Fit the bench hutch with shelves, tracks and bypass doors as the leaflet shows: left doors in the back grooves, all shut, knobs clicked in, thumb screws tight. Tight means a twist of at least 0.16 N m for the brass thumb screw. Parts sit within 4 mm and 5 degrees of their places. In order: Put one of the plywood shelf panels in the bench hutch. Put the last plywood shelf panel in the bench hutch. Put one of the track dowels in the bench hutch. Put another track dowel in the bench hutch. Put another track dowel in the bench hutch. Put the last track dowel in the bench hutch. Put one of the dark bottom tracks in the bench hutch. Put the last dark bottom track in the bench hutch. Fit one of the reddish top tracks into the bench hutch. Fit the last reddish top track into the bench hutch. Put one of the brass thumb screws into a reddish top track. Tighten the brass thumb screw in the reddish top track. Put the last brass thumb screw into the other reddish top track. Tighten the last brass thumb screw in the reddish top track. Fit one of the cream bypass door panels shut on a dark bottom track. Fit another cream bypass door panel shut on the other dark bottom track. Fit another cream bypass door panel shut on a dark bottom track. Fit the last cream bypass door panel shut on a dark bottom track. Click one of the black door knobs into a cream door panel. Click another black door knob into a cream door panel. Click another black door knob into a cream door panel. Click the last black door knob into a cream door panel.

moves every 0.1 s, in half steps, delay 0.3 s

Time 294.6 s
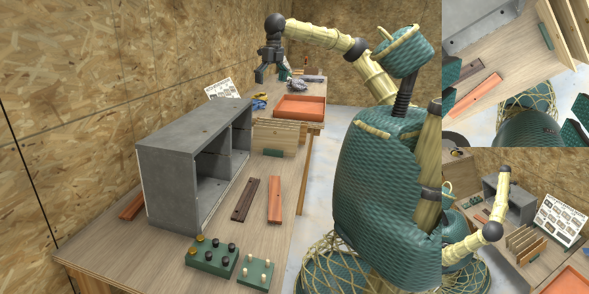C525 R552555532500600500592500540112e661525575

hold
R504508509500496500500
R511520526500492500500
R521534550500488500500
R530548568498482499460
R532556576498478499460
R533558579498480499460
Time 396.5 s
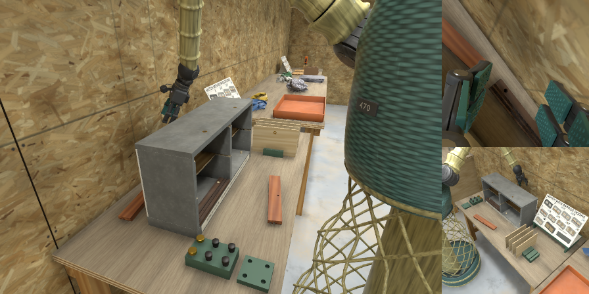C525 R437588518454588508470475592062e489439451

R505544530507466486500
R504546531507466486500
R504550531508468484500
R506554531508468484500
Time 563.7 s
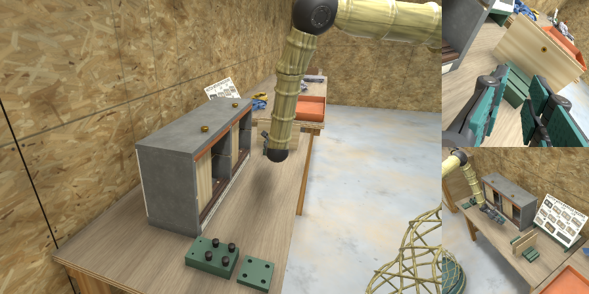C525 R556623521508532594592462505026e560487437

R516472533473484479500e523426560
R522468543472484481500
R530464550470484484500
R540460557471482487500
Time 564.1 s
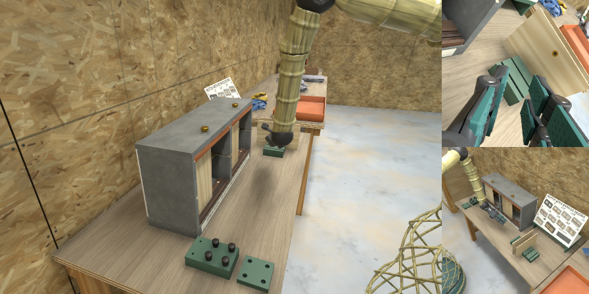C525 R558618526504548587584450524026e564472446

R547458561472480490500
R551460561471478491500
R553464562471476491500
R552470564472476492500
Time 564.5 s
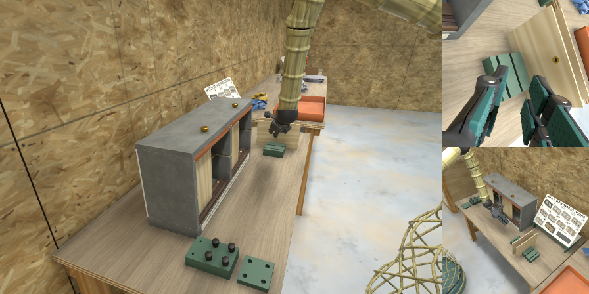C525 R565610538500565576573448545026e573455463

R551476561472476492500
R544484557471478491500
R540490557471480491500
R533496558470482489500
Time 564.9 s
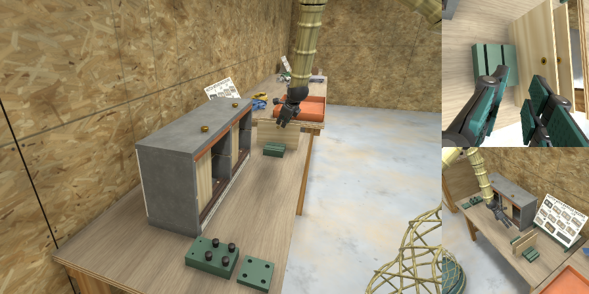C525 R577603552493580560560456567026e592439491

R527504555468484488500
R518512552466488487500
R513518552466492487500e469542506
R505522550466494487500e455560503
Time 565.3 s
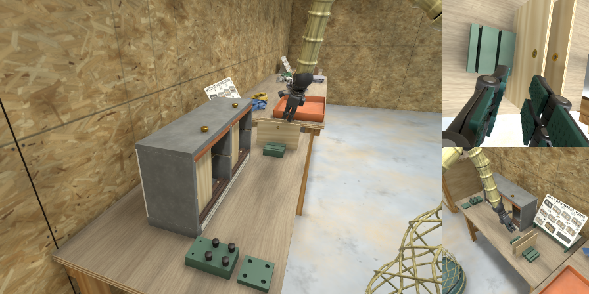C525 R585602565492592539545469583026e604436505

R500524547467494489500e463568514
R499522540469496490500e477564526
R501518532474500493500
R501510519486500497500
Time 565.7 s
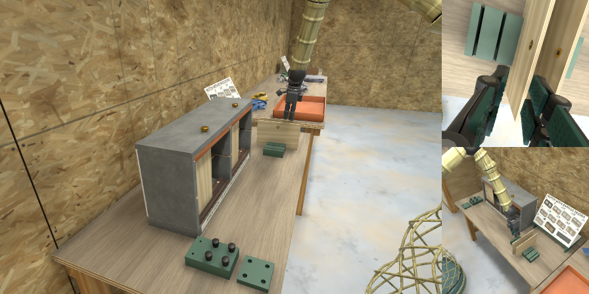C525 R587606576500599514538487592026e597448508

R500502504
hold
R500496496
hold
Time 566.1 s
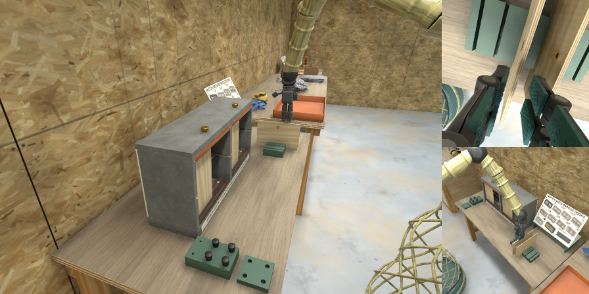C525 R587610582504600498536500593026e596455512

hold
hold
hold
R502512496
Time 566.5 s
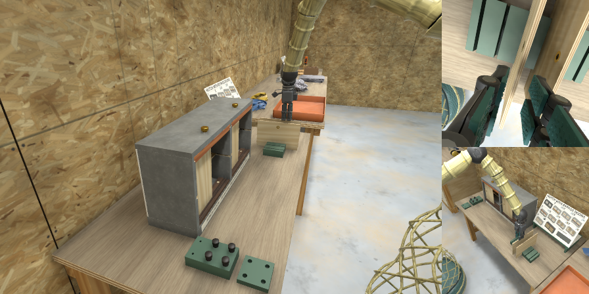C525 R587609582504600499536500593026e596455512

R504528497
R503538499
R500534500
R501520498
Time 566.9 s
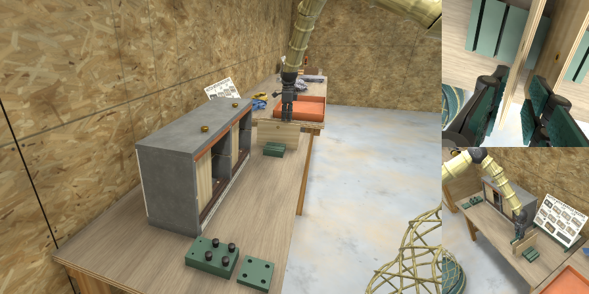C525 R587611581504600499536500593026e595457513

hold
hold
R499498497501500498474
hold
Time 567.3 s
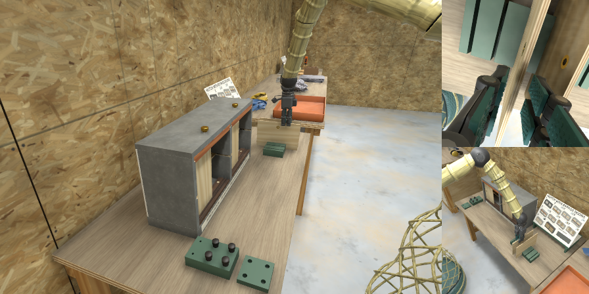C525 R588618582504600499536500593026e594461515

R500500500500500500500
Re510494507
hold
hold
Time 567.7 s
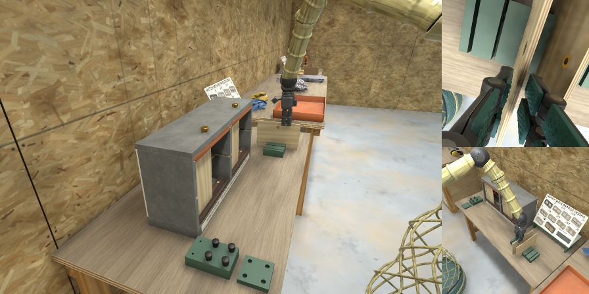C525 R587618581505600499536499593006e594461514

hold
R499474497
R500448496
R501432485497498501500e498456465
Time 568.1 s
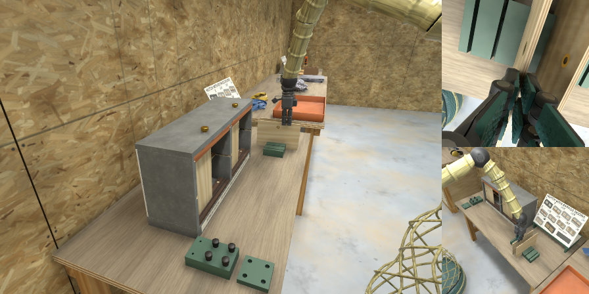C525 R588618581504600499536499593006e594461515

R502432470494494503500e503452465
R498450436485486508500e527442487
R499472407478482511500e545442508
R496486392474480516500e552450521
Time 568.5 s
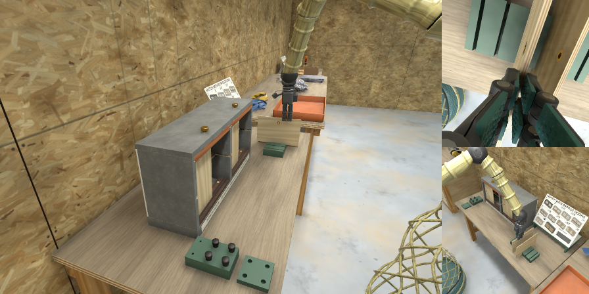C525 R588607579504600498535501594006e595452508

R486490389471480516500e553462528
R475494389470480518500e550476533
R465500391472480519500e547490540
R457508398474482520500e545504548
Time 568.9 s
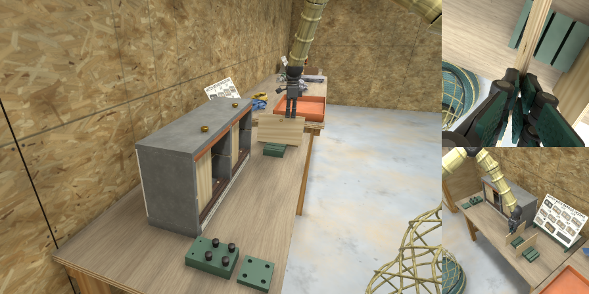C525 R587602560496598482522518596006e605441511

R452516402473484522500e539518555
R447520404474484524500e534532559
R447524404476482524500e532540560
R449526403478480525500
